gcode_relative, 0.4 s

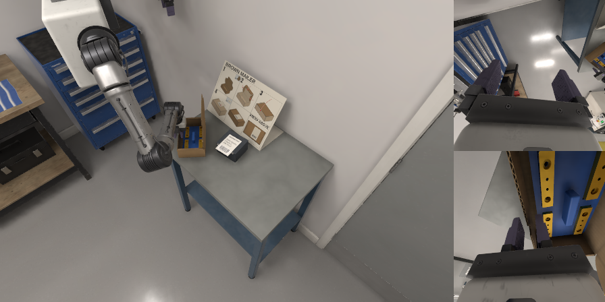R 233 -174 910, 0 0 -100, 94 -35 0, 24. L 400 379 1274, 0 0 -100, 0 -100 0, 94. Base. Camera 116 -1109 1949, 23 56 -79, 92 -39 -1

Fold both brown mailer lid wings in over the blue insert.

T1 G91 G1 X-0.4 Y0.0 Z27.7
